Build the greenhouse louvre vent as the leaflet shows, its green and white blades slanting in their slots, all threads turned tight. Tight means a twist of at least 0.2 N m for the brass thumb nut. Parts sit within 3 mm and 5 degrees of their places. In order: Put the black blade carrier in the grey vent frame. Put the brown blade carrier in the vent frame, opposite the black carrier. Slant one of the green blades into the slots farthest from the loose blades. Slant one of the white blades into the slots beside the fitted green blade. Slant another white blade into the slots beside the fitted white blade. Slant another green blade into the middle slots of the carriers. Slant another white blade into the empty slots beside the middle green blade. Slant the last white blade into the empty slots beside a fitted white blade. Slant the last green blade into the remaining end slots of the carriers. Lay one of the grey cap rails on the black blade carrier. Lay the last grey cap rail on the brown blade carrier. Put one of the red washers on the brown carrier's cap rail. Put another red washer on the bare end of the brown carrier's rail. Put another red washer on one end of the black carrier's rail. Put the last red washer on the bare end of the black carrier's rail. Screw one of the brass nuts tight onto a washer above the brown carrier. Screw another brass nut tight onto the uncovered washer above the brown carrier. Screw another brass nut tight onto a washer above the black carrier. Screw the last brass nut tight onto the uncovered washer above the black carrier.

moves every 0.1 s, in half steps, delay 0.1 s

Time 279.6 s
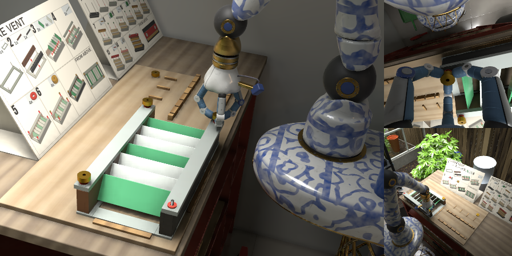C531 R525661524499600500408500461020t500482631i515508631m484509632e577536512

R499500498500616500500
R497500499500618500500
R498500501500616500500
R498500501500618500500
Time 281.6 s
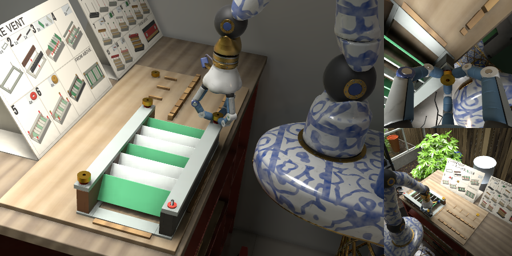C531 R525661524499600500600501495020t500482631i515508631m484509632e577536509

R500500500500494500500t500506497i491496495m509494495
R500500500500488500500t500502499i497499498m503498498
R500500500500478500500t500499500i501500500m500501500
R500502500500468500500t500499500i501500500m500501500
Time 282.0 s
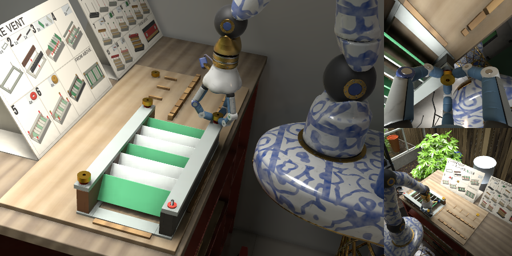C531 R525661524499600500600501501021t500481631i516509631m483509632e577536510

R500502500500458500500t500498500i502500500m499501500
R500500500500448500500t500498500i502501500m499501500
R500500500500424500500t500498500i502501500m498501500
R500500500500402500500t500498500
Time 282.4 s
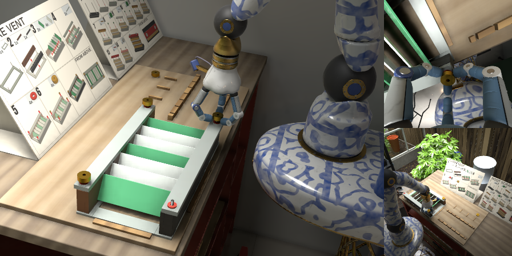C531 R525661524499600500594501535026t500479632i518510632m481510632e576536510

R497500499500390500500t500499500
R498500501500388500500m500501500
R500500500500386500500i501501500m500501500
R502500499500388500500t500499501i501501501
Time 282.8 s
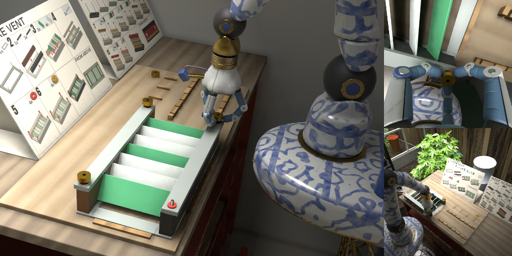C531 R525661524499600500541500591028t500478632i519510632m480511632e576536510

R499500498498388501500
R499500498498388501500i501501501m499500500
R500498500500386500500
R502498499500388500500
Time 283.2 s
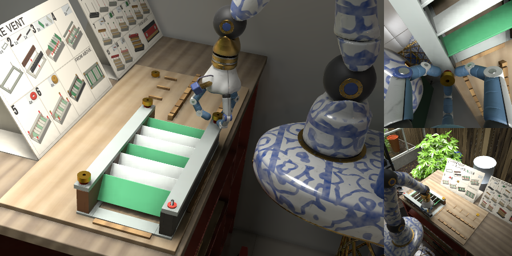C531 R525661524499600500461500592030t500477632i520511633m480511632e576536511

R500500500500388500500
R500500500500388500500
R502500499500388500500
R502500499500388500500
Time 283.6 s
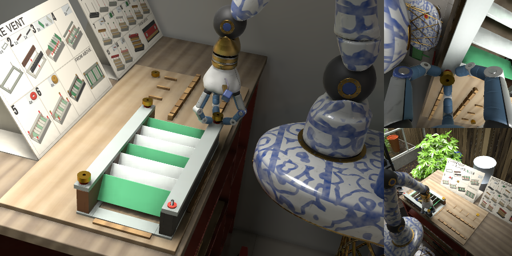C531 R525661524499600500406499535030t500477632i520512633m480511632e577536511

R500500500500388500500
R500500500500388500500
R501500502500386500500
R501500502500388500500
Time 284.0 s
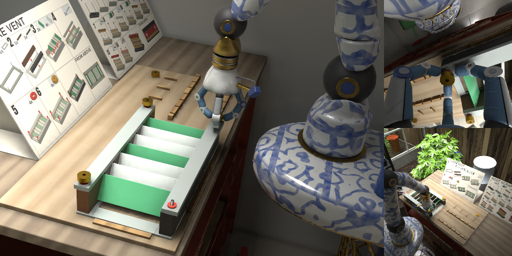C531 R525661523499600500410499456030t500477632i520512633m480511632e577536512

R501498502500386500500
R500498500500388500500
R500500500500388500500
R501500502500388500500
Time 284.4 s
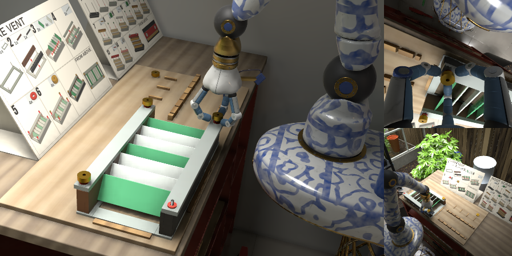C531 R525661524499600500471500404030t500477632i520512633m480511632e577536512

R501500502500388500500
R500500500500388500500
R500500500500386500500
R500500500500390500500
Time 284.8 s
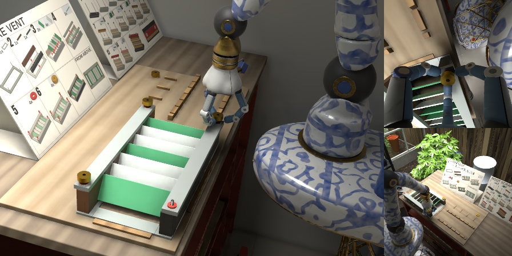C531 R525661524500600500550500413030t500477632i520512633m480511632e577536513

R501500502500410500500
R501500502500434500500
R500498500500464500500
R500498500500486500500
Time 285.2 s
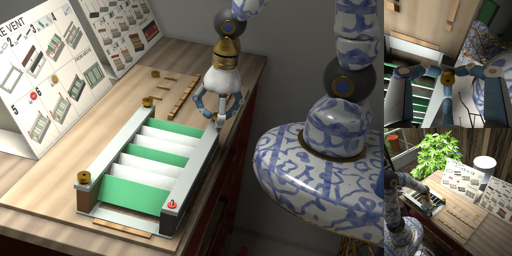C531 R525661524500600500590500456030t500477632i520512633m480511632e577536513

hold
hold
R500500500500506500500t500503500i498498500m502499500
R500500500500510500500t500505500i496497500m504498500
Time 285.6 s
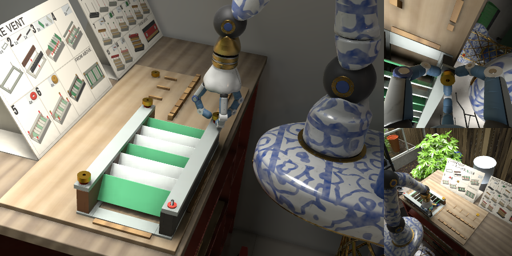C531 R525661524500600500591501458030t500477633i520512633m480511632e577536513

R500500500500514500500t500505500
R500500500500518500500t500504500i495498500m504498500
R502500499500526500500t500498500i495498500m499500500
R502500499500538500500t500501498i497499498m503498498
